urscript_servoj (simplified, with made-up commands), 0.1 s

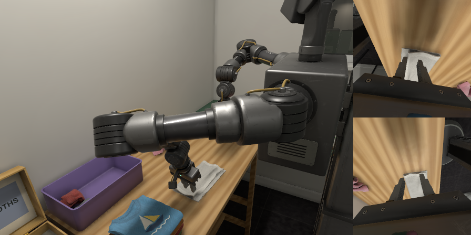R joints 103 38 -116 131 -57 -4 90, 399 -190 157, 0 21 -98, -100 0 0, 39. L joints 86 38 -118 126 -46 -16 72, 379 155 67, 0 -35 -94, 99 -12 4, 26. Torso joints 757. Base. Camera -9 794 662, 52 -77 -37, -83 -55 -4
right: servoj([1.7932, 0.6553, -2.0249, 2.2916, -1.0031, -0.0725, 1.5694])
right: rq_move(164)
left: servoj([1.5077, 0.6560, -2.0543, 2.2020, -0.7950, -0.2857, 1.2499])
left: rq_move(194)
set_torso([0.757])
set_base([0.000, 0.000, 0.0000])

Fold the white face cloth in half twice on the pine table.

right: servoj([1.7909, 0.6552, -2.0260, 2.2904, -1.0027, -0.0744, 1.5681])
left: servoj([1.4384, 0.7514, -2.0433, 2.1721, -0.7123, -0.2676, 1.1978])
